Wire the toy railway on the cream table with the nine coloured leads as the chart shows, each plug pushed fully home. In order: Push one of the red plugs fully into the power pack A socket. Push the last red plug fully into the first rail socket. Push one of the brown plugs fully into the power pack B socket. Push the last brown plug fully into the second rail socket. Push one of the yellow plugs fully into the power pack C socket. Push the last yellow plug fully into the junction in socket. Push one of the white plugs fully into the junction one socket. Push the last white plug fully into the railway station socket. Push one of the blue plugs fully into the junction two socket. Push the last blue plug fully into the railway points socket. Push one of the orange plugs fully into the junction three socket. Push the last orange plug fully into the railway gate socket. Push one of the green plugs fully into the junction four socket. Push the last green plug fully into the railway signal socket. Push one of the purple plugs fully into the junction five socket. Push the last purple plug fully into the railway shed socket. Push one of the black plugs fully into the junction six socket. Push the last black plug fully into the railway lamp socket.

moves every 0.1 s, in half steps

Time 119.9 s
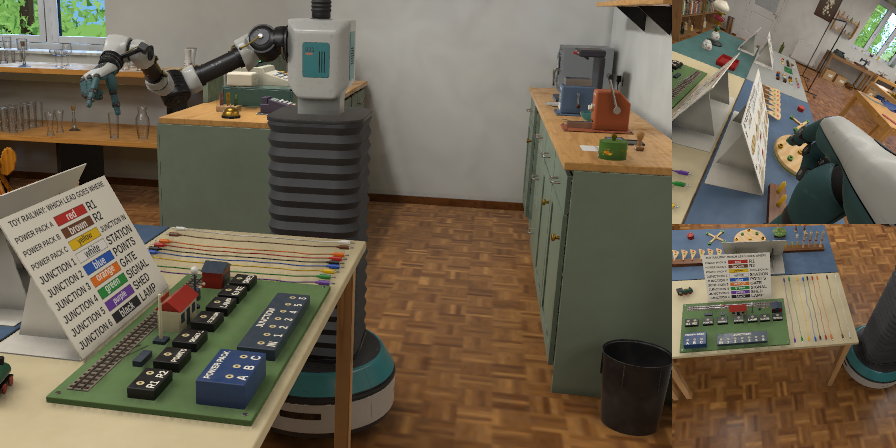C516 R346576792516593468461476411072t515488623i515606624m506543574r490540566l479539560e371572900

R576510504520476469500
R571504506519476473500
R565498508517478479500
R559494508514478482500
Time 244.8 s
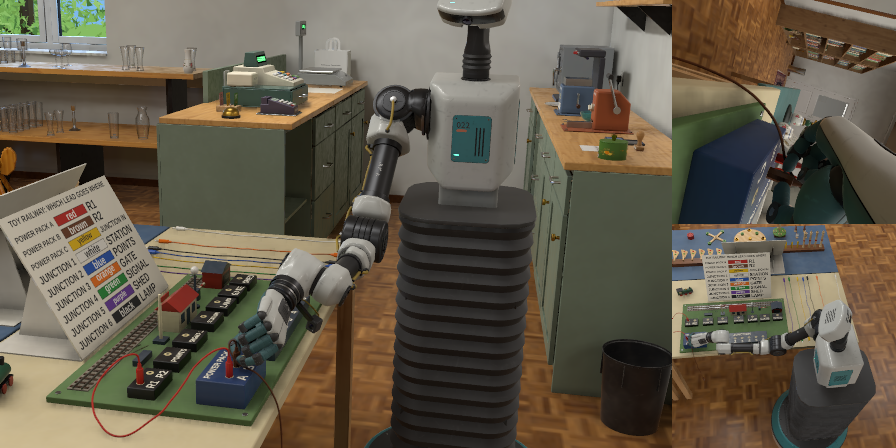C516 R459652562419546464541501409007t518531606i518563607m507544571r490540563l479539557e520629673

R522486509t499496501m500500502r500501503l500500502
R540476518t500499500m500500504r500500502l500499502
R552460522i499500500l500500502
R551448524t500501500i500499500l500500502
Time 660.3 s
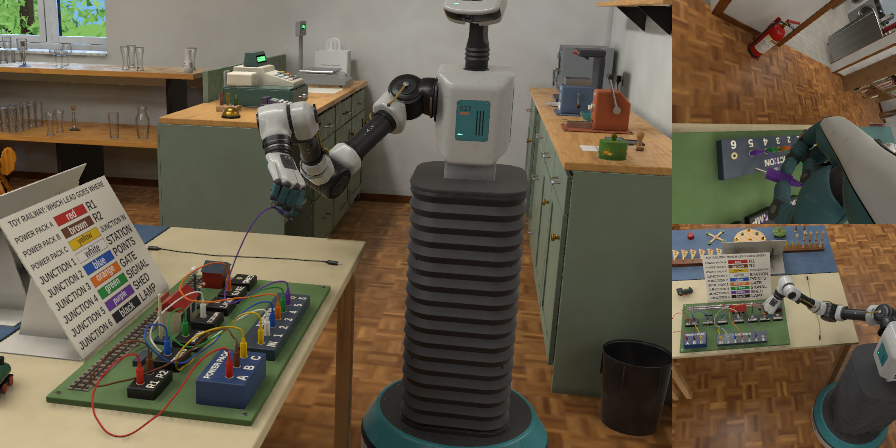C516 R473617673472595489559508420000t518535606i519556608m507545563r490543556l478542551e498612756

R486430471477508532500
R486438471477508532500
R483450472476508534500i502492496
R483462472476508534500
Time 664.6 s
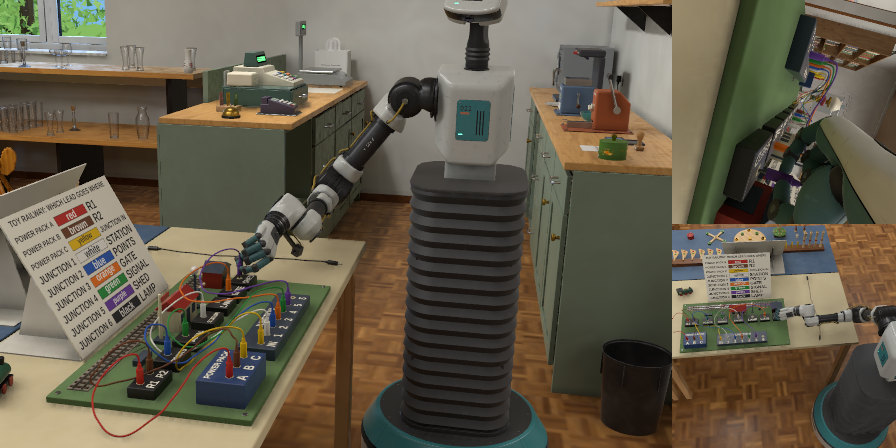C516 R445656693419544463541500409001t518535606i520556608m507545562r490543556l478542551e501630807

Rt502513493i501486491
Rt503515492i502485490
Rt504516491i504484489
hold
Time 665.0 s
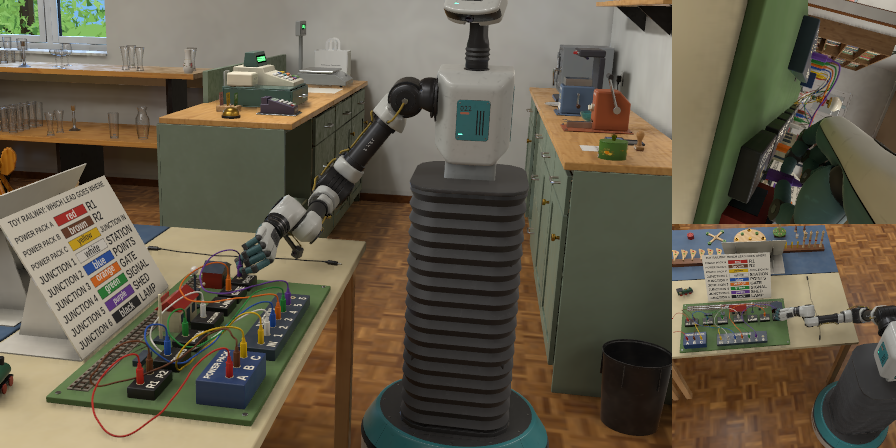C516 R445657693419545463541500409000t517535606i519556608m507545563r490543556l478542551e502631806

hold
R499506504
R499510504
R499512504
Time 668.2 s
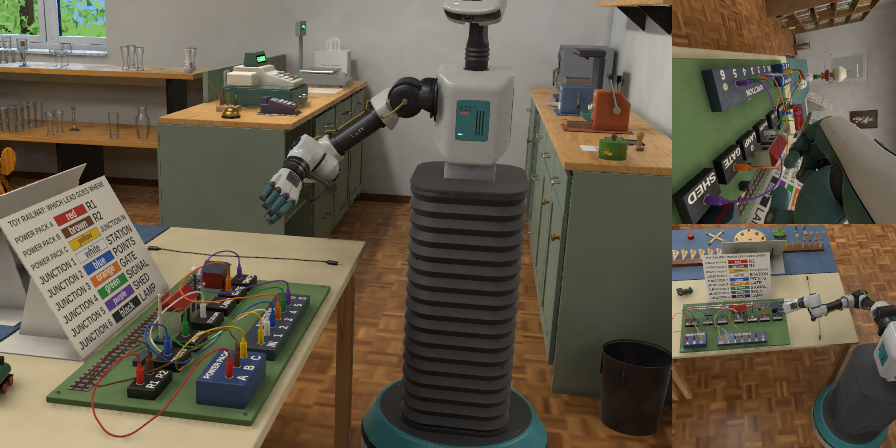C516 R462629697439575477521487403011t517529607i517565608m506544574r490540566l479539559e485613808

R510490491501516464500
R509490493501516464500
R507490492499516463500
R507490492499516463500
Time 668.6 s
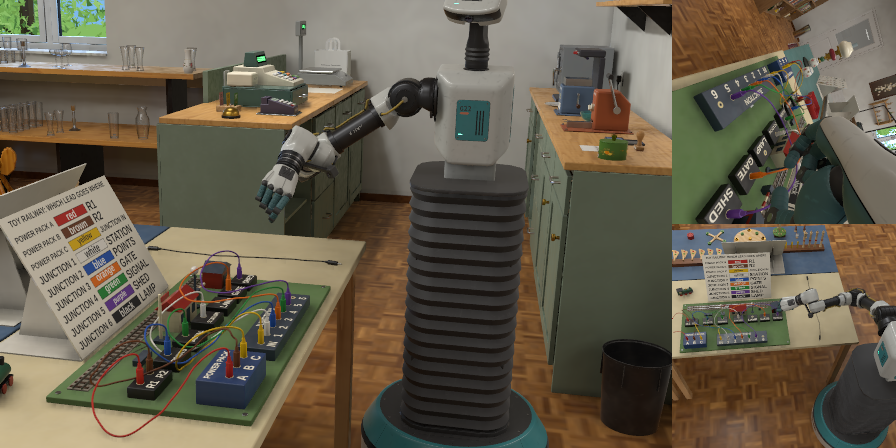C516 R465628696458589483506484401011t517529607i517565608m506544574r490540566l479539559e482611804

R507492492499516463500
R507492492499516463500
R507490492499514463500
R508492495500514461500
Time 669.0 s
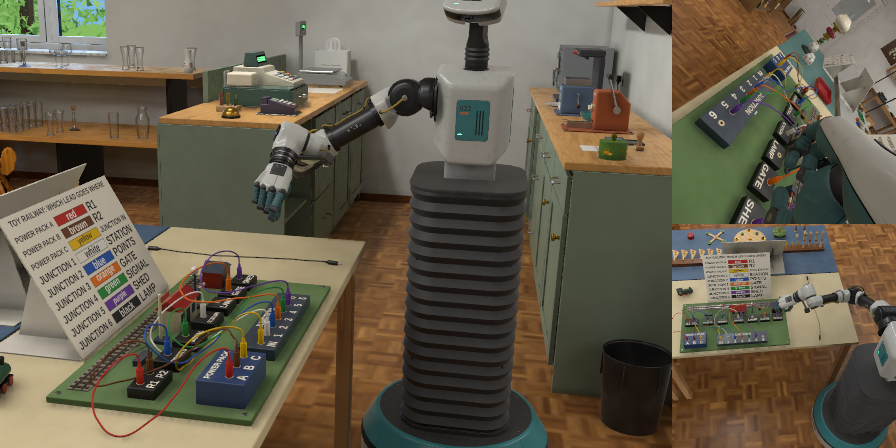C516 R467627694484598486489484402011t517529607i517565608m506544574r490540566l479539559e480607801

R508492495500516461500t500501500
R509492493499516463500
R507492492501516464500
R508492495501516464500
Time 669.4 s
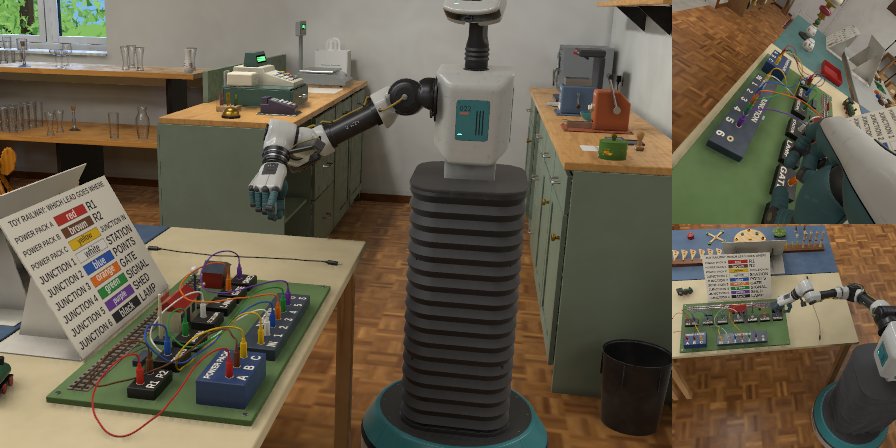C516 R469627693509599487475489404010t518529607i517565608m506544574r490540566l479539559e478604800

R508494495499516463500
R508494495498514465500
R508494495500514468500
R508494497499512474500
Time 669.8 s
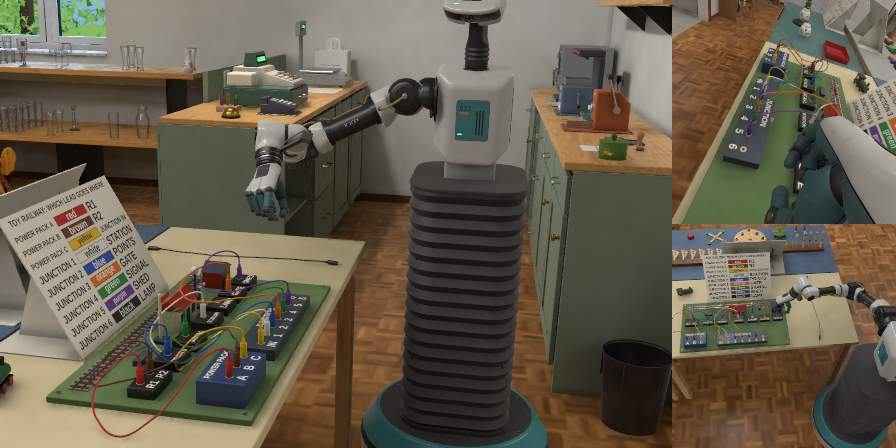C516 R471626691532594485463497407010t518529607i517565608m506544574r490540566l479539559e477601800

R505496498501508481500
R504496500500504489500
hold
hold
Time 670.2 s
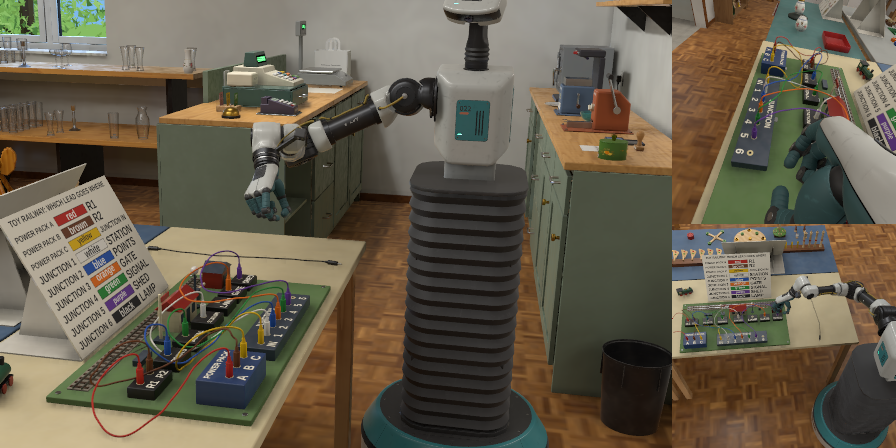C516 R472626691540590483459501409010t518529607i517565608m506544574r490540566l479539559e476600800

hold
B497500500
B489500500
B476500501
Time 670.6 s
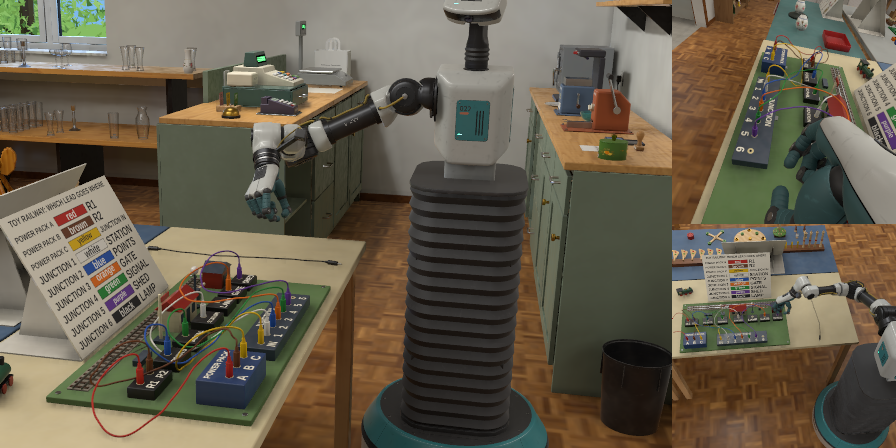C516 R472626693540590483459501409010t518529607i517565608m506544574r490540566l479539559e477600802

B463500501
B450500501
B441500501
B435500502
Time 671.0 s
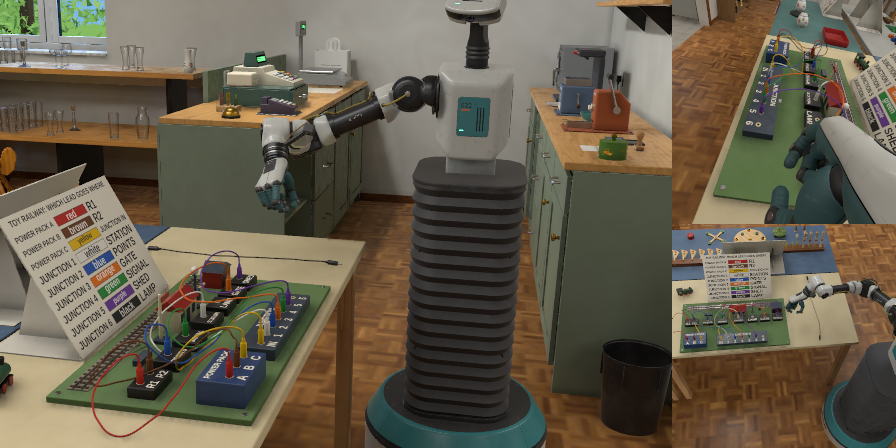C516 R477625714540590483460501408010t518529607i517565608m506544574r490540566l479539559e479599820

B433500502
B433500501
B434500501
B439500501
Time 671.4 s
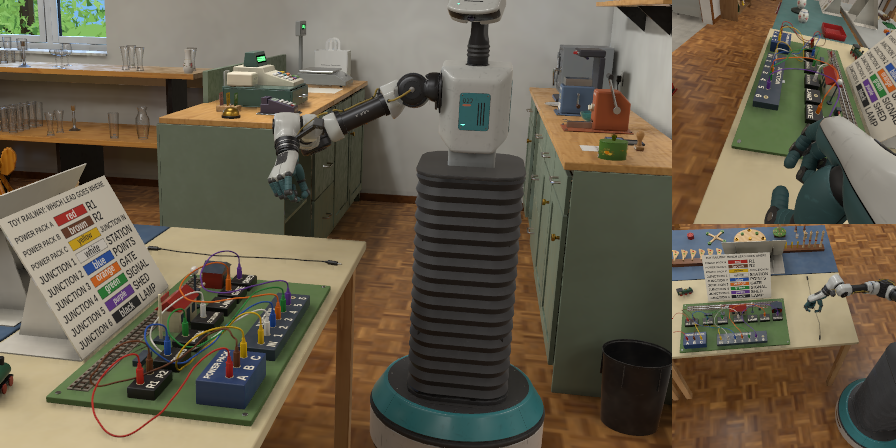C516 R482626737540590483460501408010t518529607i517565608m506544574r490540566l479539559e485601845

B447501501
B456501501
B469500501
B482500501
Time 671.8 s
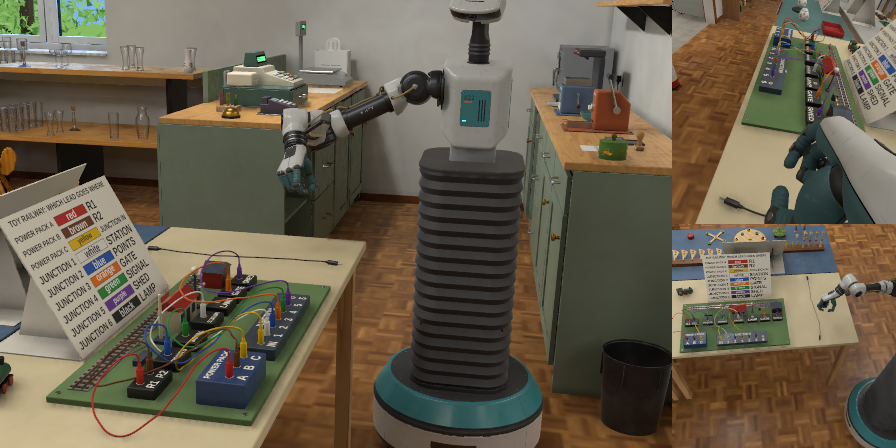C516 R486625756540590483460500408010t518529607i517565608m506544574r490540566l479539559e489601863

hold
hold
hold
hold
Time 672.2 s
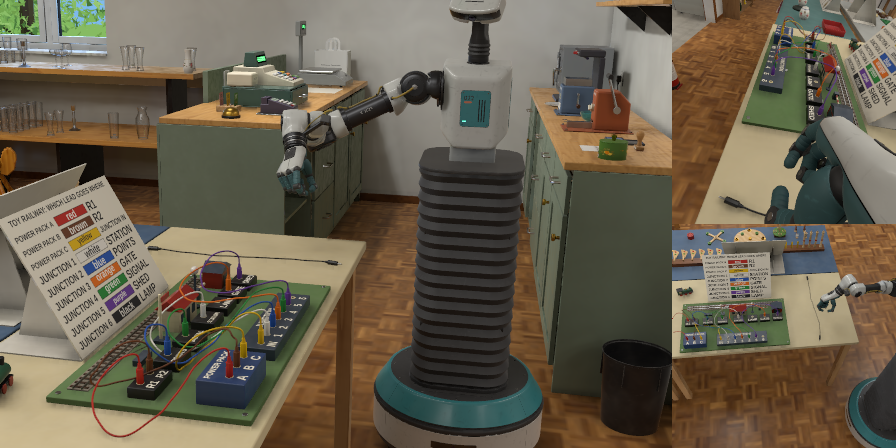C516 R486626755540590484460501408010t518529607i517565608m506544574r490540566l479539559e489601865

hold
hold
hold
hold
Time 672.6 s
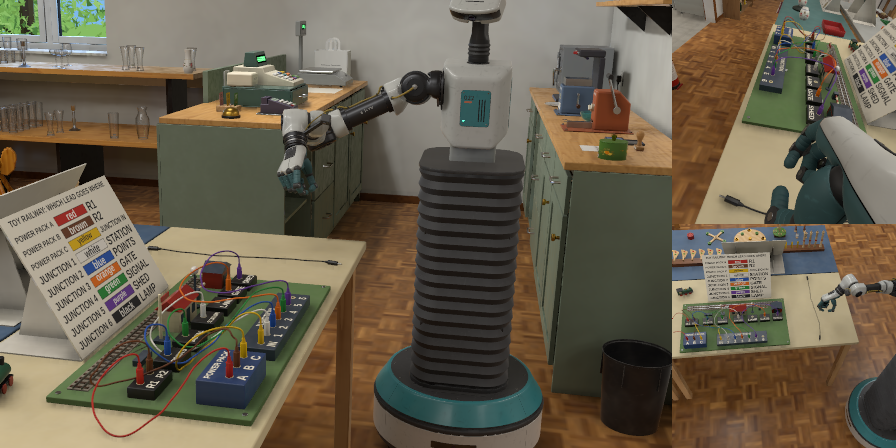C516 R486626756540590484460501408010t518529607i517565608m506544574r490540566l479539559e489600865

hold
R510518495
R520540493
R531568486
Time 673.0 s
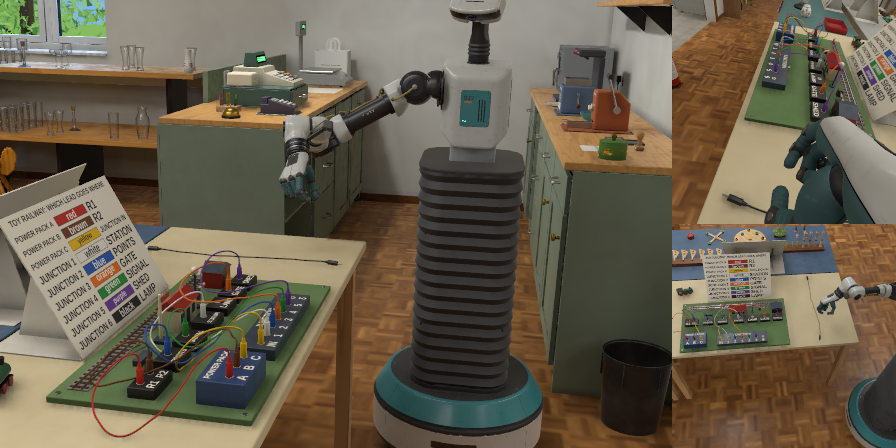C516 R488631755540590484460501408010t518529607i517565608m506544574r490540566l479539559e492605864

R534582483499502502500
R540594481
R540596479
R542598480
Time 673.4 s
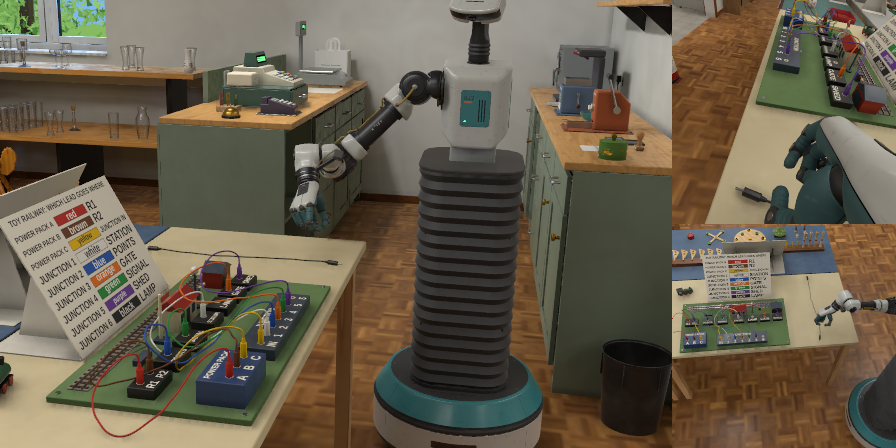C516 R495648751540590483460501408010t518529607i517565608m506544574r490540566l479539559e505623858

R540594481499502502500
R528582487
R518570492
R510552497
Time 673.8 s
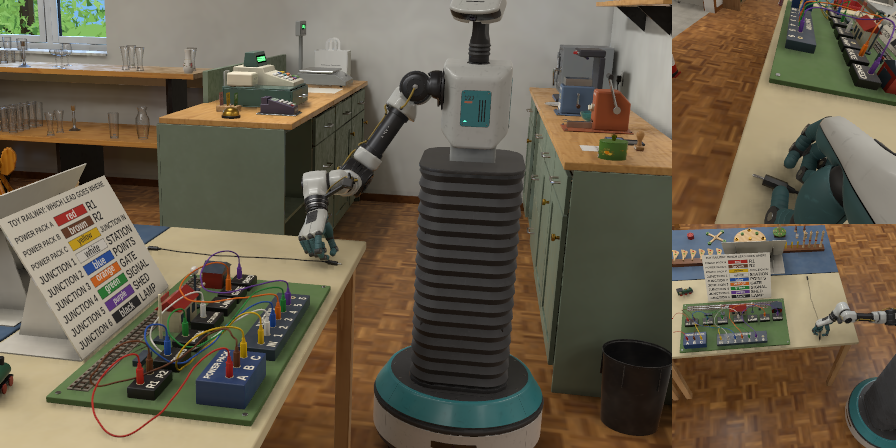C516 R501668748539590483459500409010t518529607i517565608m506544574r490540566l479539559e518633854

R504536500
R502516501
hold
hold
Rt500504500i501495500
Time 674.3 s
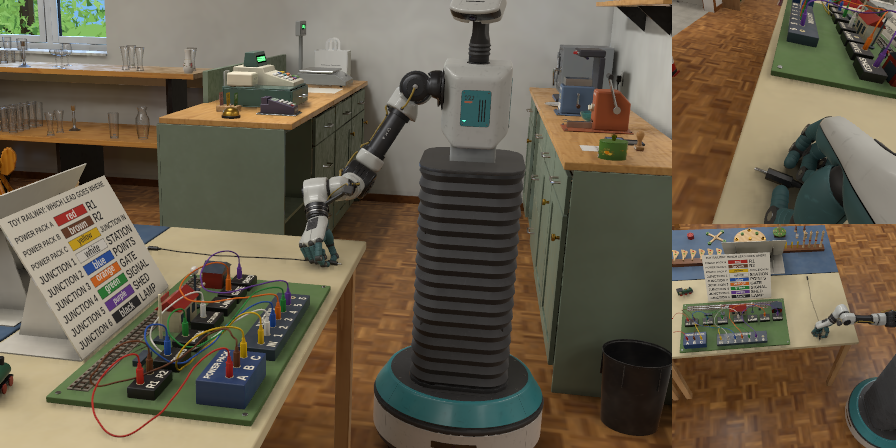C516 R501671748539591482459500409010t518530606i517565608m506544574r490540566l479539559e520634854

hold
Ri501495500
Rt499502500i500495500
Rt499502500i500495500
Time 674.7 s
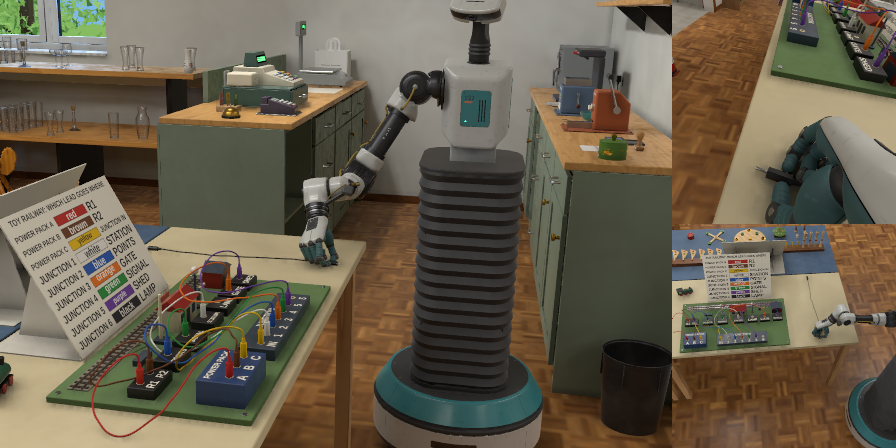C516 R501671747539591482459500409003t518533606i519559608m506544574r490540566l479539559e520634854

Rt499498500i500495500
Rt500499500i500499500
Rt500502499i500498498m500500499r500501499l500501499
Rt501504498i501497498m500500497r500500497l501500497
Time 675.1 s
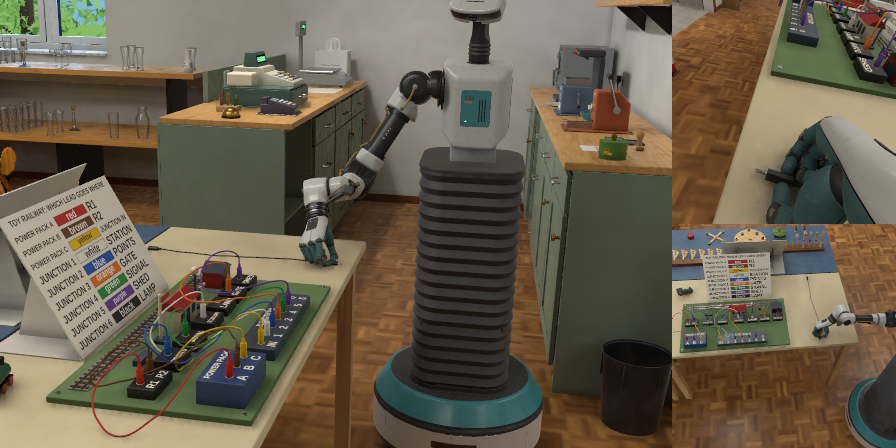C516 R501671747539591482459500409003t518532606i518557608m506544574r490540566l479539559e520634854

Rt500504498l501500497
Rt500504499i501496499m500500497r500500497l501500497
Rm500500497r500500497l500500497
Rm500500497r500500497
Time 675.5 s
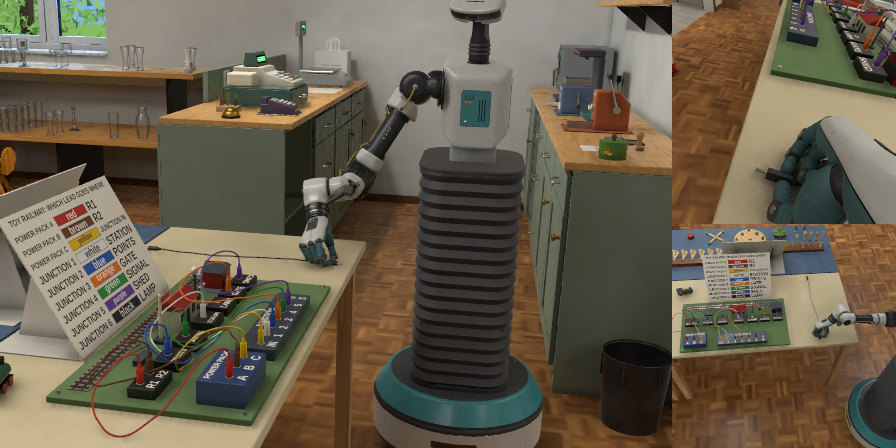C516 R501671748539591482459500409001t518534606i519556607m506544570r490540562l479539555e520634854

Rm500500497r500500497l500500498
Ri500496498m500500497r500500497l500501498
R503486503t500508496i501492496m500500497r499501498
R501462503t501513493i502487493m500501498l500501499
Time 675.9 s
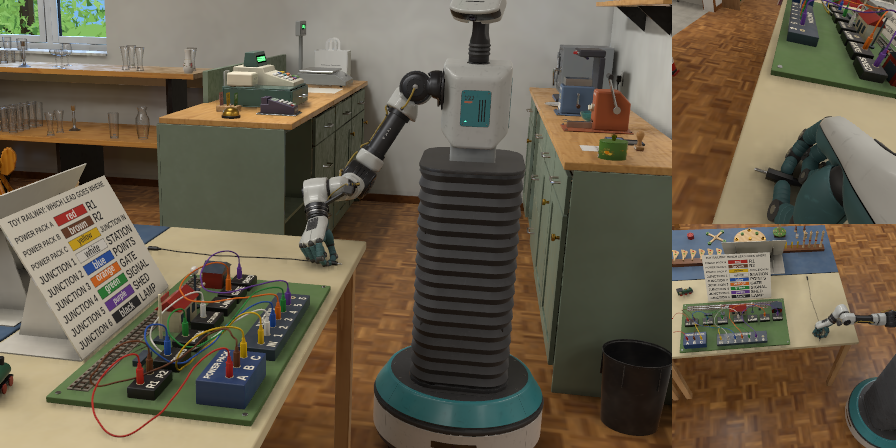C516 R501671748539591483459500409000t518535606i519556607m506544566r490540558l479540553e520634854

R497432501497494503500t502514492i503487492m500501498r500501499l500501499
R493408502493486506500t501509495i501492495m500501498r500501499
R490398505490478509500t501507497i501494497r500501498l500501499
R485398505487470510500i501494497r500501499l500501499
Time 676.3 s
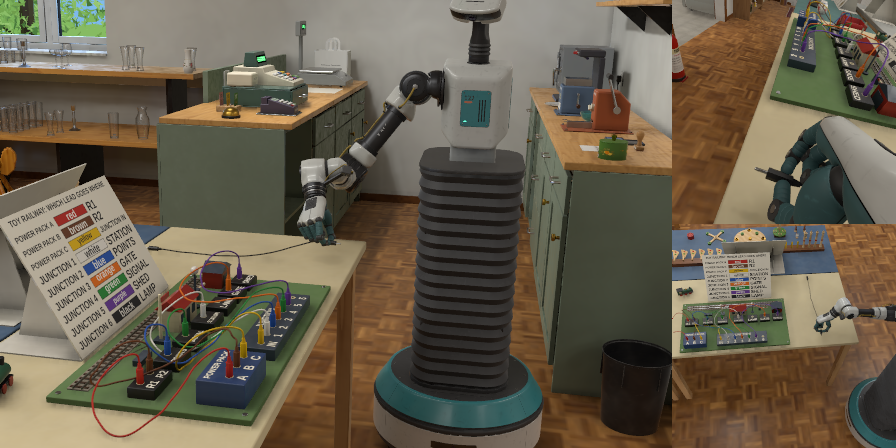C516 R499655748537591482467495406001t518535606i519556607m506545563r490541557l478541552e511628856

R483402504485466511500m500500499r500501499
R481400504482466512500t501508496i501493496r500502499
R483402506482466512500t500507497i501494497
R483404506482466512500t501508496i502493496
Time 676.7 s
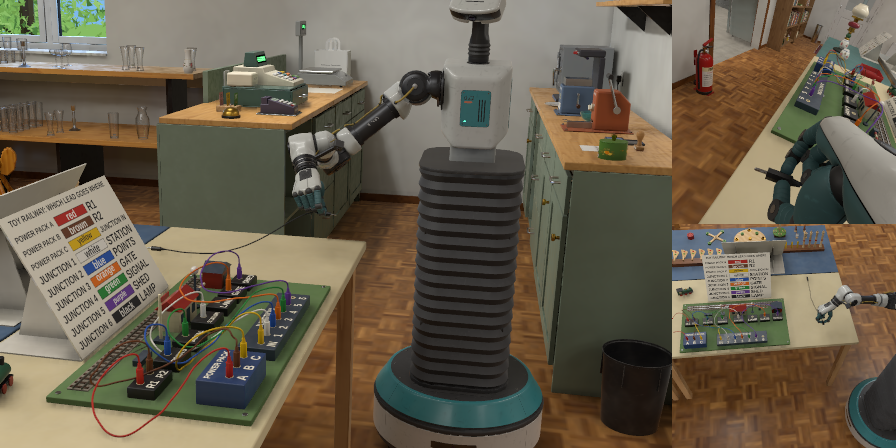C516 R495636749533592480491482402001t518535606i519556608m506545563r490543556l478542551e498615858

R483404506484464513500
R483406506485466511500t501507497i501494497
R483406504485466511500i500494496
R483406506483466511500t501508496i500493496
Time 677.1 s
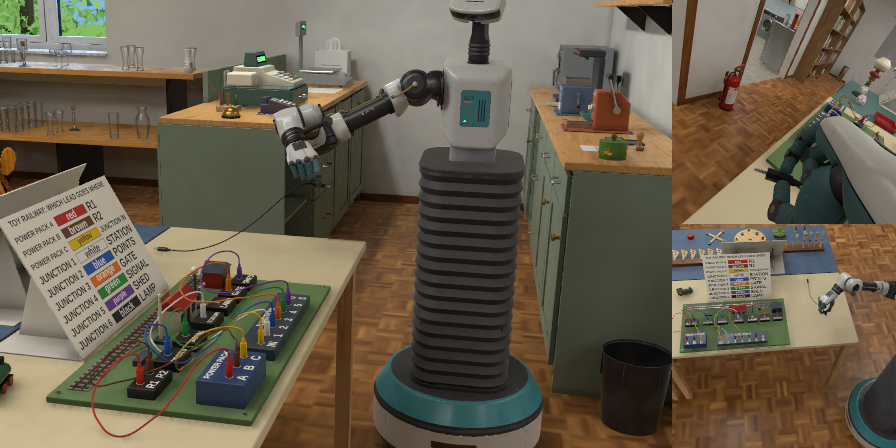C516 R492620750530593478514473405001t518535606i519556608m506545563r490543556l478542551e490602857

R483406506482466512500t501507496i501494496
R483406506484466513500i501494497
R483402506484466513500
R484400507485466511500
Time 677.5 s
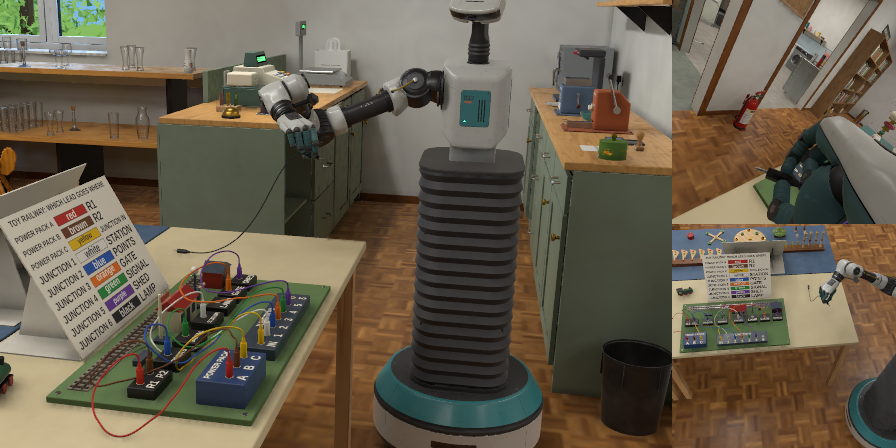C516 R487601750528593474539465415001t518535606i519556608m506545562r490543556l478542551e488594850

R486398508485468511500
R489392511487472510500
R495394513491480507500
R502400516
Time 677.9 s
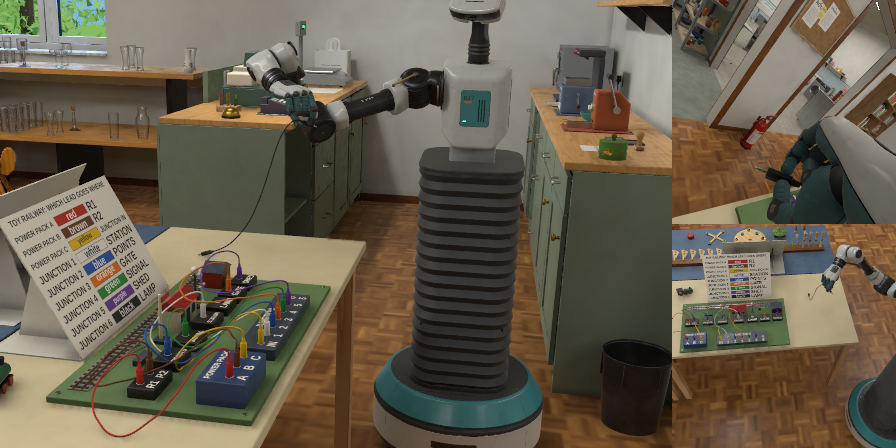C516 R484578752526592470559460430001t518535606i519556608m506545562r490543556l478542551e489587838

R510412519
R515424523
R518434526
R520438527
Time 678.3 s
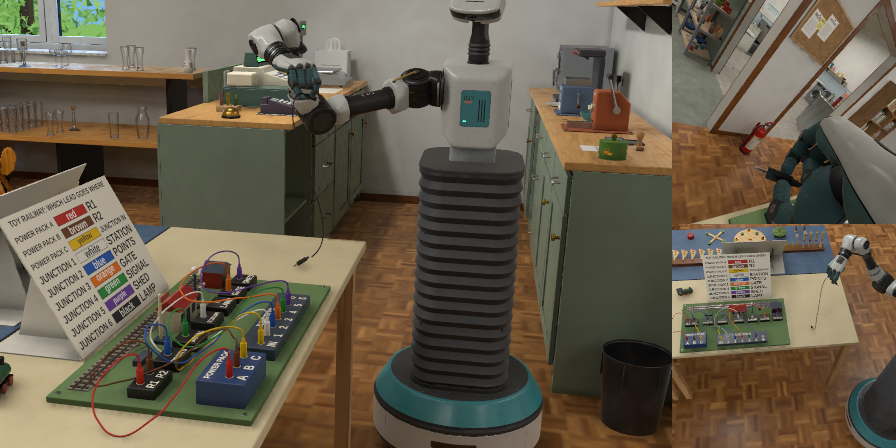C516 R486562756526592470560460430001t518535606i519556608m506545562r490543556l478542551e489581834

R523446524
R527460519500498500500
R529470513
R531476510
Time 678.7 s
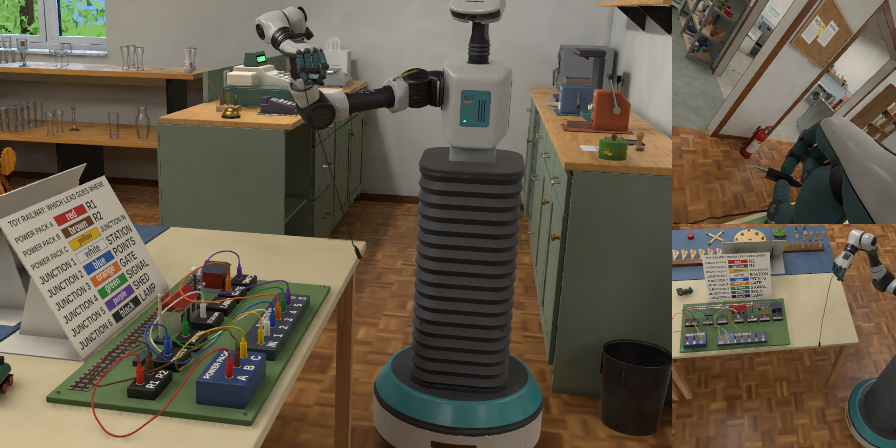C516 R490554760527592471560460431001t518535606i519556608m506545562r490543556l478542551e488578834

R532478510
R532478510
R533478509
R533478509
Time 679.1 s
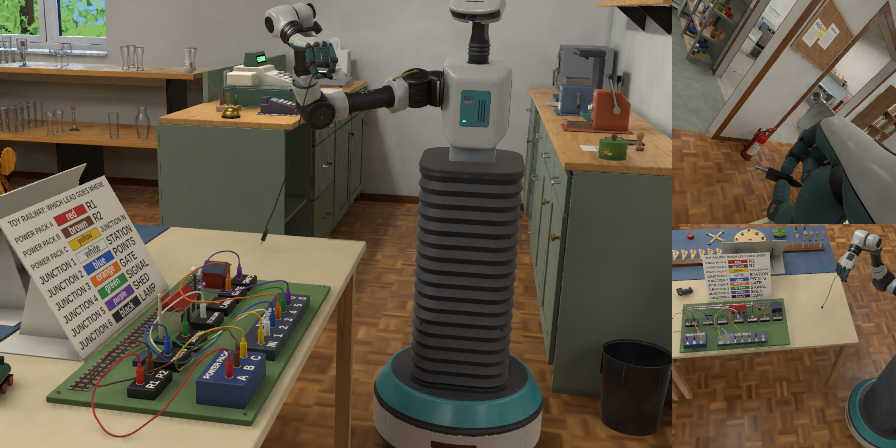C516 R496550761526592471560460431001t518535606i519556608m506545562r490543556l478542551e488578834

R535478509
R533478509
R533478509
R533478509
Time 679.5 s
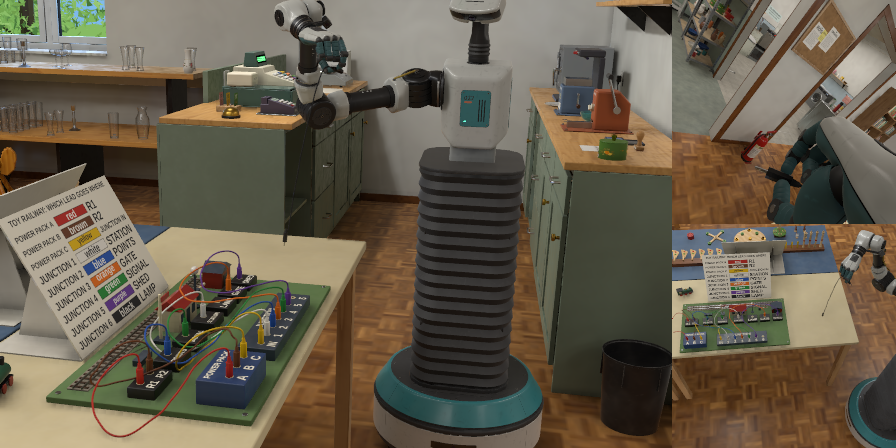C516 R503546763527592471560460431001t518535606i519556608m506545562r490543556l478542551e488578833

R532478510
R532480510
R527482508
hold
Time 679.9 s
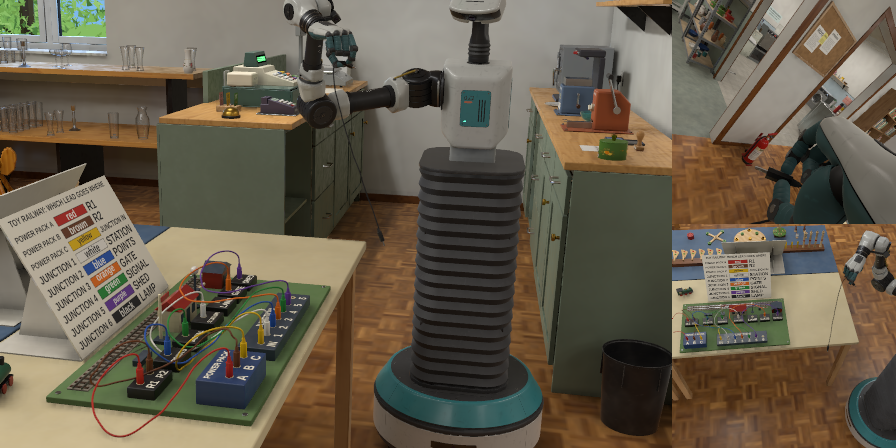C516 R508543764526592471560460431001t518535606i519556608m506545562r490543556l478542551e489577831

hold
hold
hold
hold
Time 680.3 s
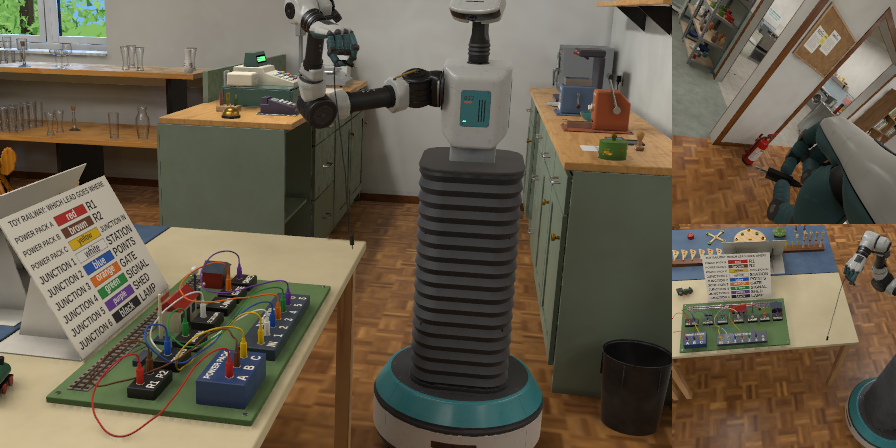C516 R509543764527592471560460431001t518535606i519556608m506545562r490543556l478542551e489577831

hold
hold
hold
hold
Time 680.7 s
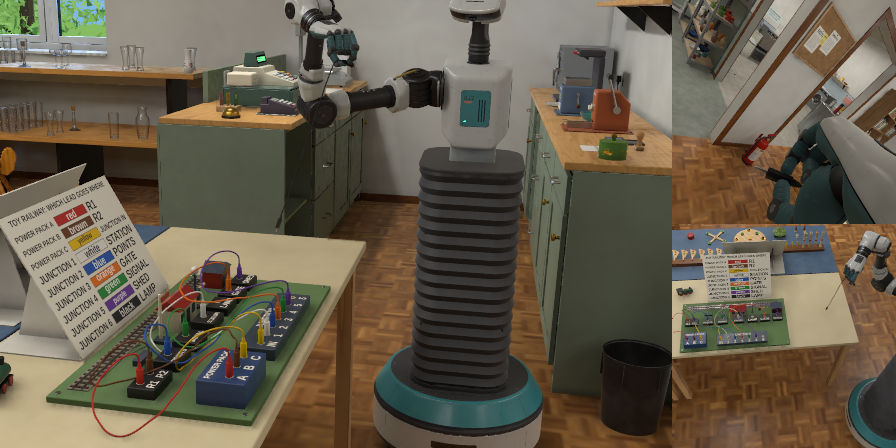C516 R509543764527592471560460431001t519535606i519556608m506545563r490543556l478542551e489577831

hold
hold
R504496501
hold
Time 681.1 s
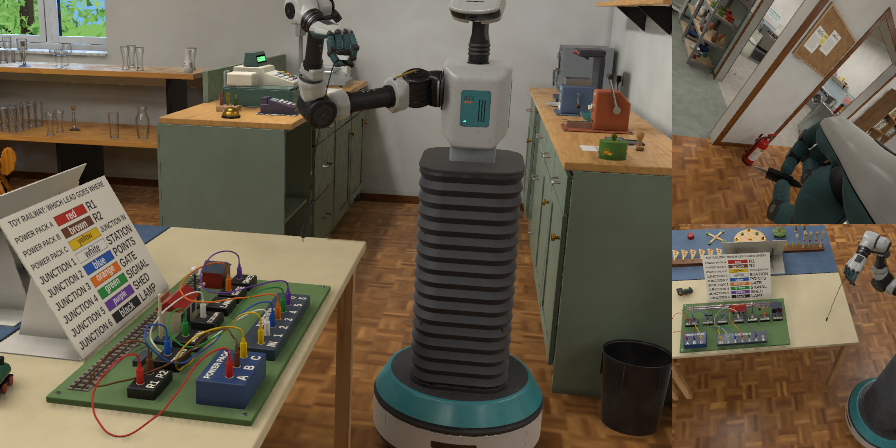C516 R509543764527592471560460431001t519535606i519556608m506545562r490543556l478542551e489577831

hold
hold
hold
Rt500506497i501493496
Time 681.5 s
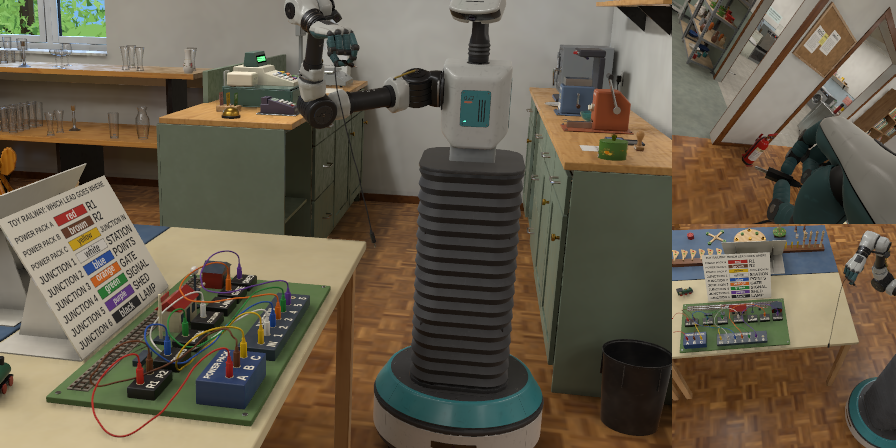C516 R509543764527592471560460431001t519535606i519556608m506545562r490543556l478542551e489577831

hold
hold
hold
hold
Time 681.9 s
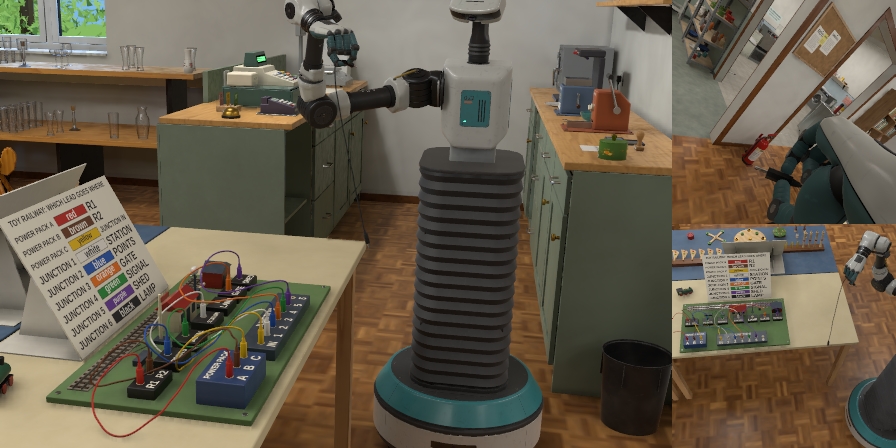C516 R509543764527592471560460431001t518535606i519556608m506545562r490543556l478542551e489577831

hold
hold
hold
hold
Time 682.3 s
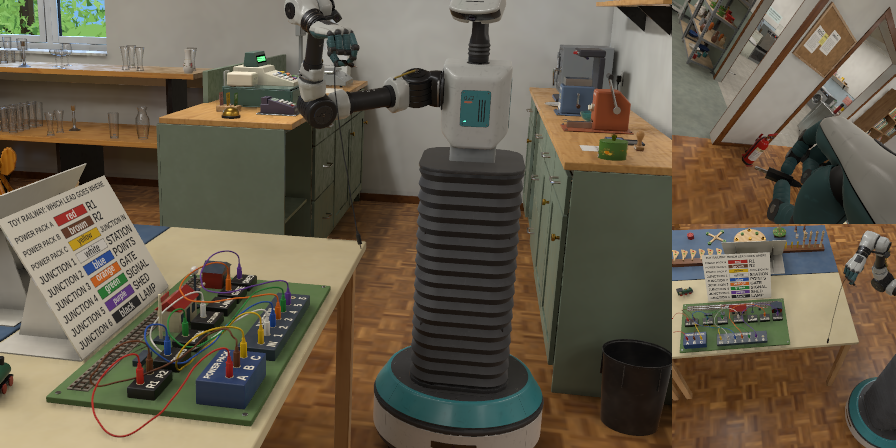C516 R509543764527592471560460431001t518535606i519556608m506545562r490543556l478542551e489577831

hold
hold
hold
hold
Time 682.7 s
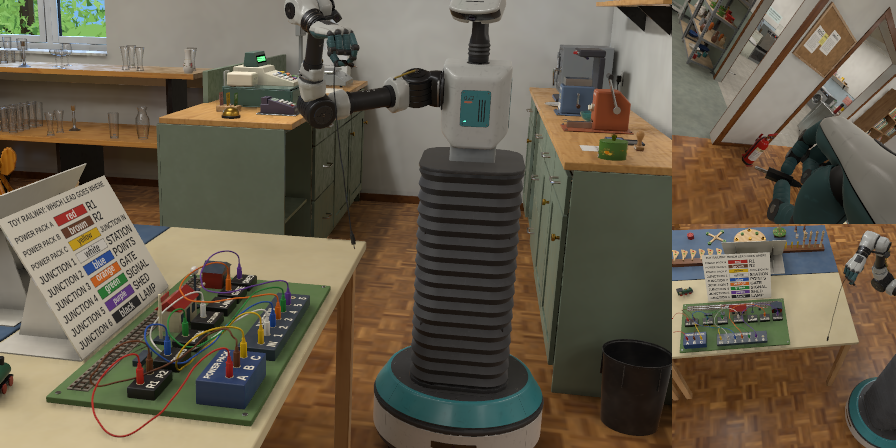C516 R509543764527592471560460431001t518535606i519556608m506545562r490543556l478542551e489577831

hold
hold
hold
hold
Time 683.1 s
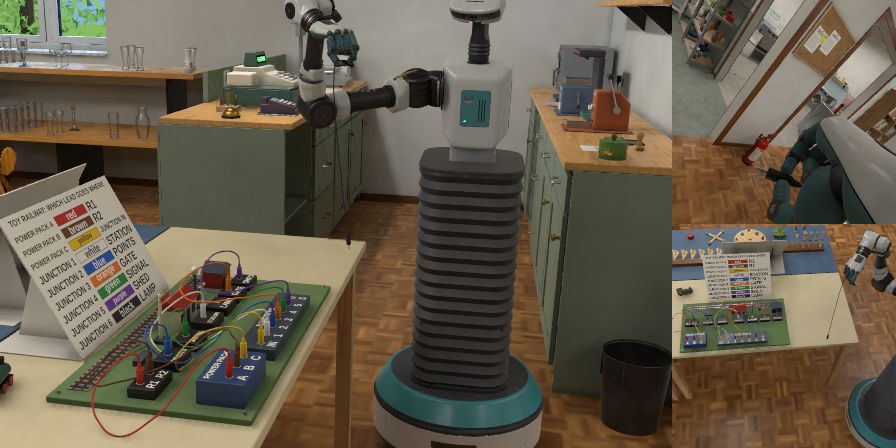C516 R509543764527592471560460431001t518535606i519556608m506545562r490543556l478542551e489577831

hold
hold
hold
hold
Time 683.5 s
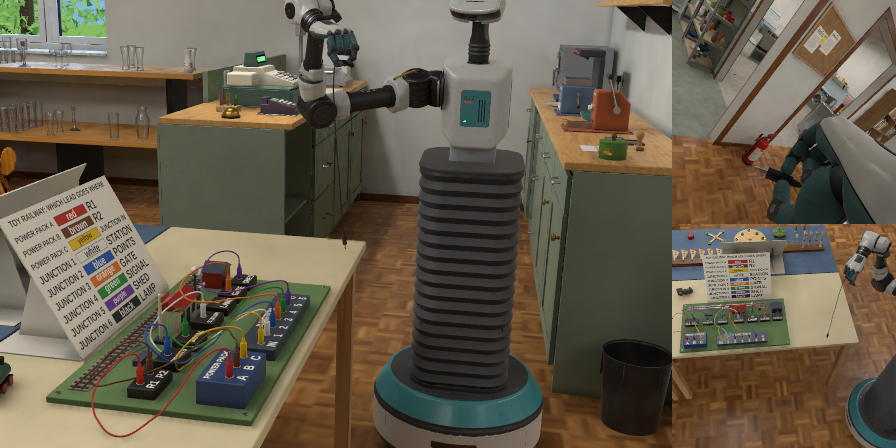C516 R509543764527592471560460431001t518535606i519556608m506545562r490543556l478542551e489577831

hold
hold
hold
hold
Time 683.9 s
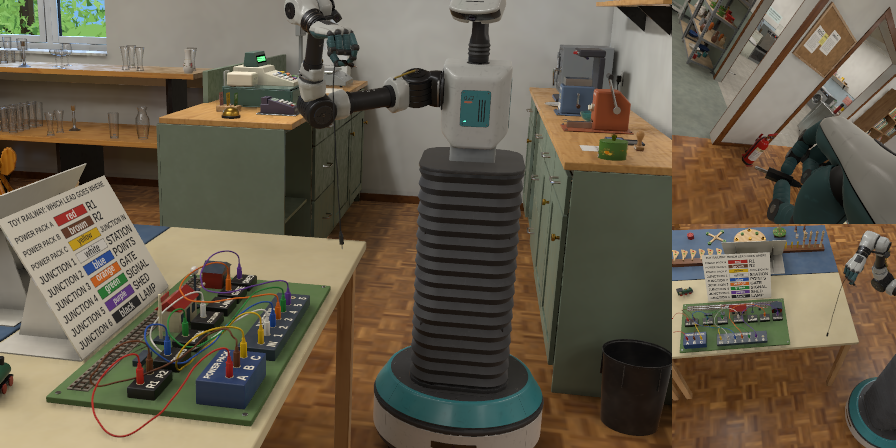C516 R509543764527592471560460431001t518535606i519556608m506545562r490543556l478542551e489577831

hold
hold
hold
hold
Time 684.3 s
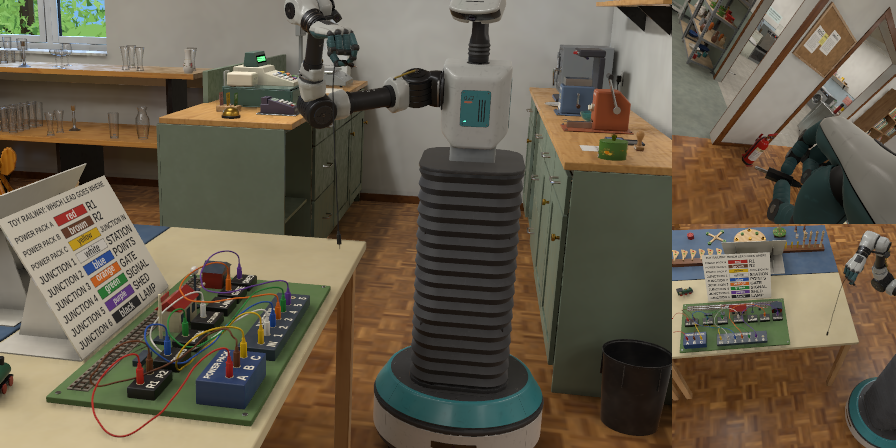C516 R509543764527592471560460431001t518535606i519556608m506545562r490543556l478542551e489577831

hold
hold
hold
hold
